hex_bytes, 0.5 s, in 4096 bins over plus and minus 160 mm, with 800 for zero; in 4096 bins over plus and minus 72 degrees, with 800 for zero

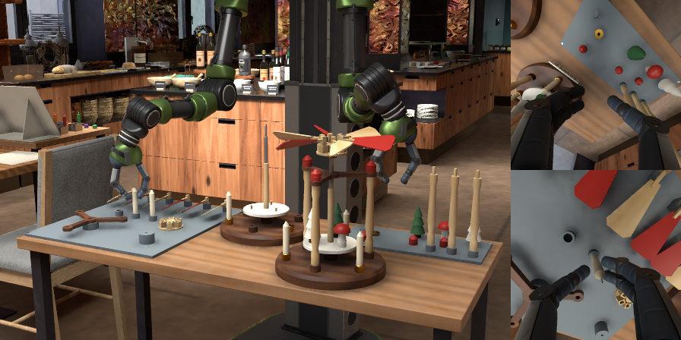R -353 467 1892, 13 99 4, 95 -13 29, 16, tips 0 -17 145, 12 16 146, -12 16 146. L 334 365 1622, -7 99 -11, 99 9 11, 32, tips 0 25 145, 12 -24 146, -12 -24 146. Base. Camera 539, 0 21 98, 100 1 0

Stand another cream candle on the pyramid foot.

80280180C800800800F038007FF8158007DE8128007E680C800800800800800800BF2800800800800800800800800800800800800
